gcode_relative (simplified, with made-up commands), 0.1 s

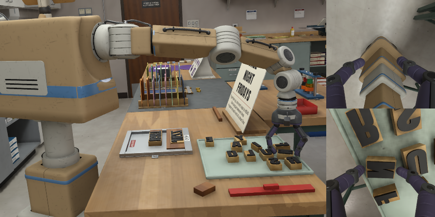R 262 -718 29, 0 0 -100, -5 100 0, 55, tips 0 -36 146, 0 35 146. L 299 298 117, 0 1 -100, 71 -70 0, 56, tips 0 37 146, 0 -36 147. Base. Camera -868 -795 467, 88 40 -25, 40 -92 -6

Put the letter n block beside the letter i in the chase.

T1 G91 G1 X0.0 Y-0.2 Z-0.3 A0.0 B0.0 C0.0 S55.0
T2 G91 G1 X0.0 Y0.0 Z0.0 A0.0 B0.0 C0.0 S56.0
